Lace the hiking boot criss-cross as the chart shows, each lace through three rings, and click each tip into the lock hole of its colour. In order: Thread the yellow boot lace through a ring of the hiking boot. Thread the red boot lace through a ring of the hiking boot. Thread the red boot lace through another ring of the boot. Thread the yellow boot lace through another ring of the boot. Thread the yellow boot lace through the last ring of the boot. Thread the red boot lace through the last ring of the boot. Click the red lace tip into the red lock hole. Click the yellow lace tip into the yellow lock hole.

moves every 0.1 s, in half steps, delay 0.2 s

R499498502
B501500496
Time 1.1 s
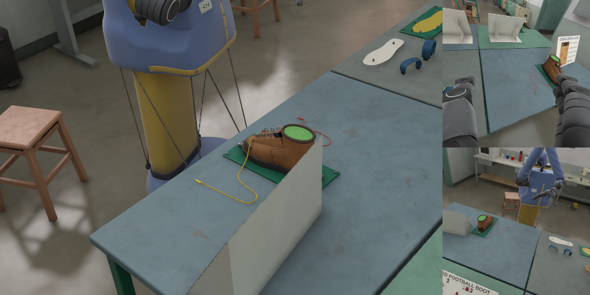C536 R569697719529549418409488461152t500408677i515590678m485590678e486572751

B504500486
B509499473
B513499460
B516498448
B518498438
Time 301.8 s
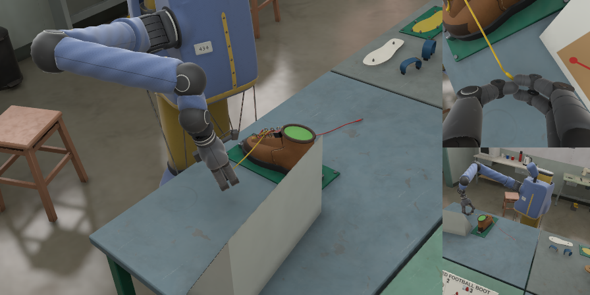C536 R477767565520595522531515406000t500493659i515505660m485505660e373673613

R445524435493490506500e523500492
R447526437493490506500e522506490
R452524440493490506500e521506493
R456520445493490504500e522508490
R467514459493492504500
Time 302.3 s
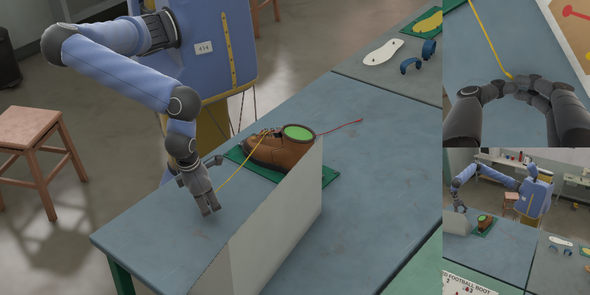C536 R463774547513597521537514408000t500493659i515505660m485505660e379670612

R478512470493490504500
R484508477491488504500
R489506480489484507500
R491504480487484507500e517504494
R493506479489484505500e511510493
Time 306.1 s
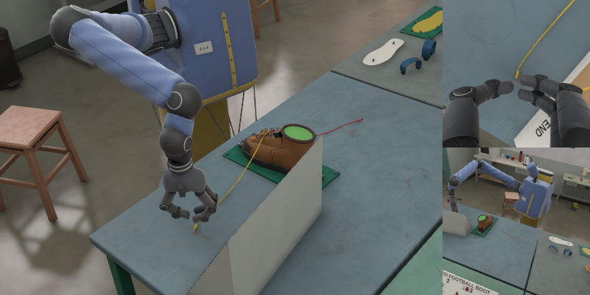C536 R456768536503600507600497505007t500484658i515514660m485514660e387658616

R504492509497422497500e507494502
R507492511497422497500e506498501
R507492511497424497500e501508496
R504494509497424497500e504500499
R505498511499422496500e501506496
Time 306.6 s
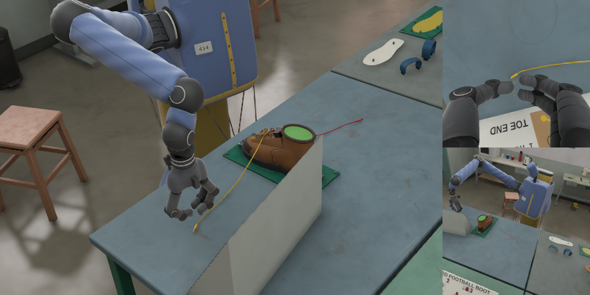C536 R458766538502600506571495571007t500484658i515514660m485514660e386657617

R507498513497422497500e499510494
R507504511497424497500e499510494
R507506511497424497500e498516492
R507510511497424497500
R505514511499424496500e500514492
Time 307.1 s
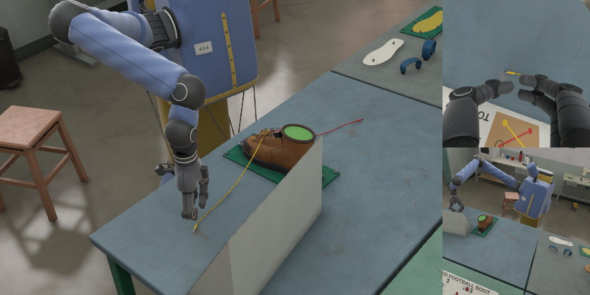C536 R459767540502600505505495600007t500484658i515514660m485514660e385658617

R507512511499422496500e498516490
R504514509497428497500
R504506507498456499500
hold
hold
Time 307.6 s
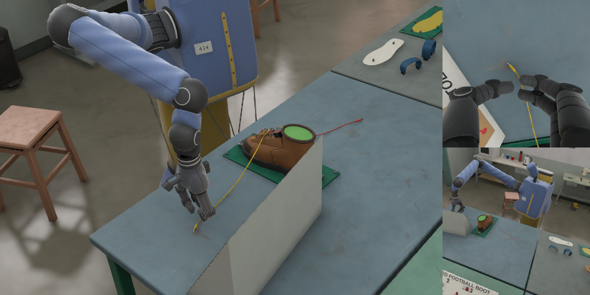C536 R460772542502600505440497580007t500484658i515514660m485514660e385658616

hold
hold
hold
R495514497500498500500e492530485
R490532494500496500500e486548479
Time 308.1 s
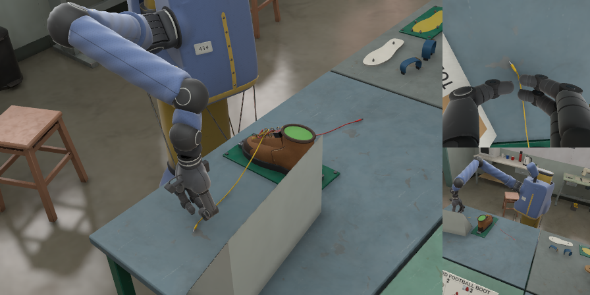C536 R460772542501600505439497579007t500484658i515514660m485514660e385658616

R490536494e489542482
R495522497500498500500
R499514502
R501514504
hold
